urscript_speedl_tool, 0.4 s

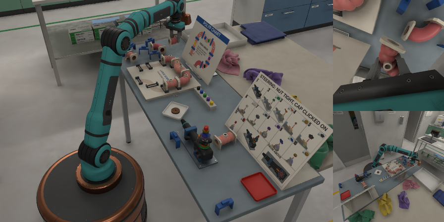R 52 900 1828, 0 100 0, -85 0 53, 39. Base. Camera 1848, 0 63 78, 100 0 0

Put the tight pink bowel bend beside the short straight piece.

speedl(in_tool([0.217, -0.015, -0.032, -0.02, 0.01, 0.70]), a=5)
rq_move(188)
set_base([0.000, 0.000, 0.000])
